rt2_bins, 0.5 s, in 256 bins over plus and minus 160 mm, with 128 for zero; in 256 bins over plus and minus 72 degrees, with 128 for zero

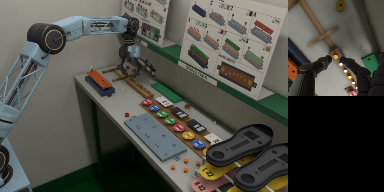R 854 221 64, 1 -1 -100, 79 -62 1, 24, tips 0 -25 176, 30 125 157, 0 22 178, -30 125 157. Base. Camera 68 -1015 783, 50 70 -51, 81 -58 -1

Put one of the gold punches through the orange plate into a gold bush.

0 129 128 119 128 128 128 215 128 128 128 128 128 128 128 128 128 128 128 128 128 128 128
